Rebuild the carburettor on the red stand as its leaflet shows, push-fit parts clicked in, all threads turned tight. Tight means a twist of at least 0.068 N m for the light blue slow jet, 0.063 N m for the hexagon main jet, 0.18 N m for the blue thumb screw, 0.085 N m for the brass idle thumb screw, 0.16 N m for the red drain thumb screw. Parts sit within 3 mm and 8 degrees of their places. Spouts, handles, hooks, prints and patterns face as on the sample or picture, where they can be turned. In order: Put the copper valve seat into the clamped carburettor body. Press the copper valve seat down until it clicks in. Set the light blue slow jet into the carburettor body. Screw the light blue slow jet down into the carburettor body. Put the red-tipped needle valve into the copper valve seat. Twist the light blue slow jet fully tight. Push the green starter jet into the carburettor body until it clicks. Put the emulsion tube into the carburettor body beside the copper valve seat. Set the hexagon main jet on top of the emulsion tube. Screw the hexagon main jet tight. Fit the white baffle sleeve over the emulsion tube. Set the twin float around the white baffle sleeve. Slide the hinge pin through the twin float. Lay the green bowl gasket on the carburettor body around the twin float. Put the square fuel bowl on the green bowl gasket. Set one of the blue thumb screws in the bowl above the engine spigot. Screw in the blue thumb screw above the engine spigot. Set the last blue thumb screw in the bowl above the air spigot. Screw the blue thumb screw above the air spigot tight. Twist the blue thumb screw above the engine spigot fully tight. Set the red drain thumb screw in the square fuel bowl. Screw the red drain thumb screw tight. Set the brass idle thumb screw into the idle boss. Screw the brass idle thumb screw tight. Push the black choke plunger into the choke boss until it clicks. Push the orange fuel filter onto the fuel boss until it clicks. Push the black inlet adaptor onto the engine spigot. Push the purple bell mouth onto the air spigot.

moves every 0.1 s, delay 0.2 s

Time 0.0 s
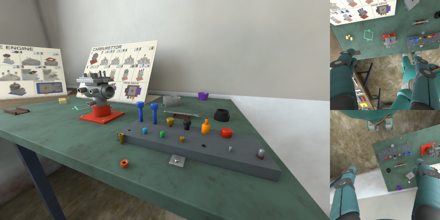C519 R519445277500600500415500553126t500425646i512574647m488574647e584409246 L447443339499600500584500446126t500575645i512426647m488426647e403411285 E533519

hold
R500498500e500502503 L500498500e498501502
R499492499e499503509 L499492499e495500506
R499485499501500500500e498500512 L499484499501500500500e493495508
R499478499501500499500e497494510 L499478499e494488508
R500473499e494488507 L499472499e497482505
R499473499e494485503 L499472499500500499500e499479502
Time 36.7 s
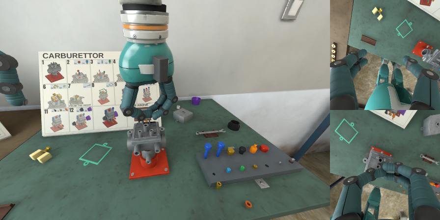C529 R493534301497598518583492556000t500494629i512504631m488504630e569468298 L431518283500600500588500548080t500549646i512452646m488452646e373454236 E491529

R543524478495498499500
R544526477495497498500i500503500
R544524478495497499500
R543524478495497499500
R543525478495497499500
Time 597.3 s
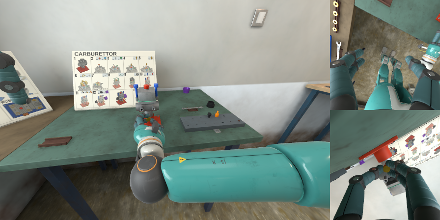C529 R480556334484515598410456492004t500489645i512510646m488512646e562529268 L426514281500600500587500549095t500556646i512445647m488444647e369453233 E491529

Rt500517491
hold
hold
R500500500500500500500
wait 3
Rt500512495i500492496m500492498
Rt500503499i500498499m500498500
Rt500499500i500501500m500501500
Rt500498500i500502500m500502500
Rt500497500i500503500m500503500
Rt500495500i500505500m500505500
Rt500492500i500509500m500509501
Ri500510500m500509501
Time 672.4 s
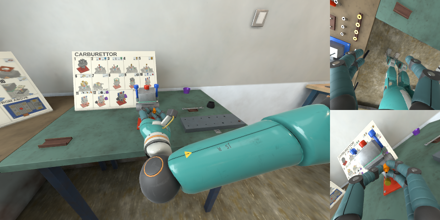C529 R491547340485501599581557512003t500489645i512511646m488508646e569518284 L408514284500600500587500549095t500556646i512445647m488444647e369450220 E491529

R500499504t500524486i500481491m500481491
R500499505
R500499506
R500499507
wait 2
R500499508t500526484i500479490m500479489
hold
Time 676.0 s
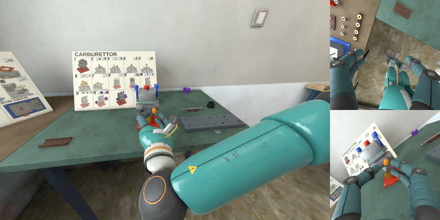C529 R492547332484500599581557513024t500479645i512520647m488520647e568515287 L408515284500600500587500549095t500556646i512445647m488444647e369450220 E491529

R508494496493496505500e507476513
R517489492487491509500
R525487495483484502500
R527484503483476492500
R527484507486470488500
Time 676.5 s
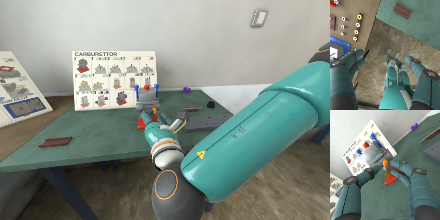C529 R496545330478509597576564512024t500479645i512520647m488520647e570502294 L408515284500600500587500549095t500556646i512445647m488444647e369450220 E491529

R527484507489468490500e556419493
R528484505491468493500e545424485
R529483503492470496500e542442477
R528487500492475496500e538464474
R525490497491484495500e528475477
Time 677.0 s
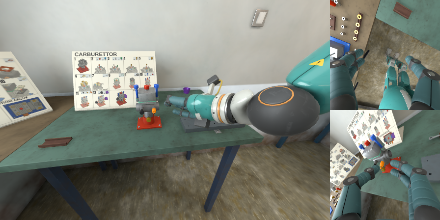C529 R509537332436535568573557538024t500479645i512520647m488520647e601464293 L408514284500600500587500549095t500556646i512445647m488444647e369450220 E491529

R519491495491491494500e519481482
R515491493491494495500e518488483
R513492491490494496500
R515490493491494495500
R516492493491498493500
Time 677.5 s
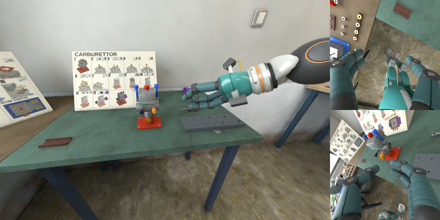C529 R521532329424550542565559548024t500479645i512520647m488520647e615451282 L408515284500600500587500549095t500556646i512445647m488444647e369450220 E491529

R513493492491502492500
R509492491491503492500
R509494491491504492500e489469498
R510494491490504491500e492474496
R513491488488506488500e494476493
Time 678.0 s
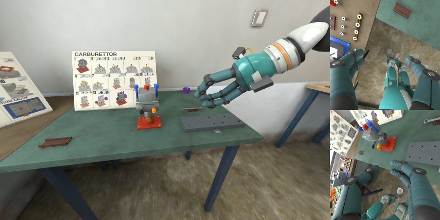C529 R528527325430565530571558539024t500479645i512520647m488520647e619442276 L408514284500600500587500549095t500556646i512445647m488444647e369450220 E491529

R519487481483510482500e496475489
R525485476479514477500e499479488
R527483475479517474500e497485493
R526484476482517475500e495492499
R522486479485515477500e490491504
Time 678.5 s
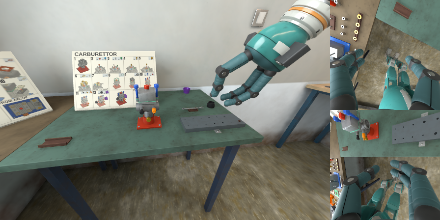C529 R539522316457588519590542512024t500479645i512520647m488520647e617429271 L408514284500600500587500549095t500556646i512445647m488444647e369450220 E491529

R517489483488512481500
R512491487492508486500
R508495491495505490500
R504498496497503495500e496501504
R501500500499501499500e500503502
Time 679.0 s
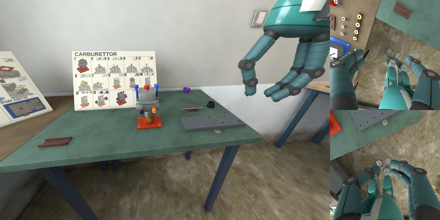C529 R551515306496600502598504482024t500479645i512520647m488520647e612424271 L408514284500600500587500549095t500556646i512445647m488444647e369450220 E491529

R500501500
hold
B502500498
B511500490
B523499477
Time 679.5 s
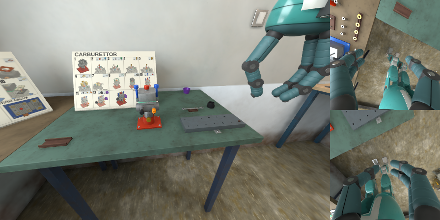C529 R552515304500600500598500480024t500479645i512520647m488520647e612424272 L408515284500600500587500549095t500556646i512445647m488444647e369450220 E491529

B536499465
B546498455
B555497447
B560496441
B563496438
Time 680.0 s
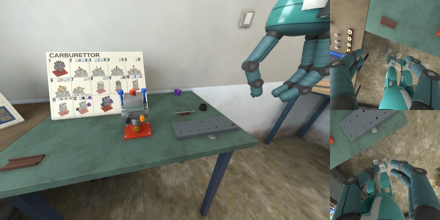C529 R553517302500600500598500479024t500479645i512520647m488520647e612426269 L408517283500600500588500548095t500556646i512445647m488444647e369452220 E491529

B563496438
B561496440
B555496446
B547497453
B537498463
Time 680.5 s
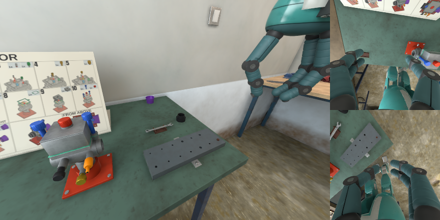C529 R552520304500600500597500477024t500479645i512520647m488520647e611429269 L407520287500600500589500546095t500556646i512445647m488444647e367455223 E491529

B525499475
B513500487
hold
hold
hold
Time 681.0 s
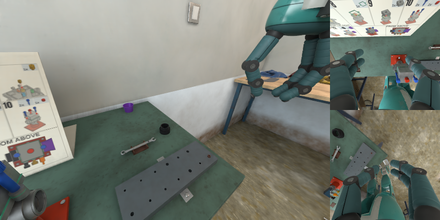C529 R549518301500600500598500479024t500479645i512520647m488520647e608427267 L405518282500600500588500548095t500556646i512445647m488444647e365453218 E491529

hold
hold
hold
hold
hold
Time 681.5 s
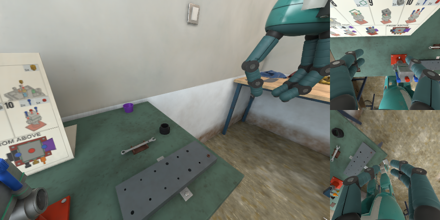C529 R549518301500600500598500479024t500479645i512520647m488520647e608427268 L405518281500600500588500548095t500556646i512445647m488444647e365453218 E491529

Lt500502500i500498500m500499500
Lt500507501i500494501m500494501
Lt500510502i500487501m500487501
Lt500513500i500487500m500487500
Lt500512499i500488499m500488499
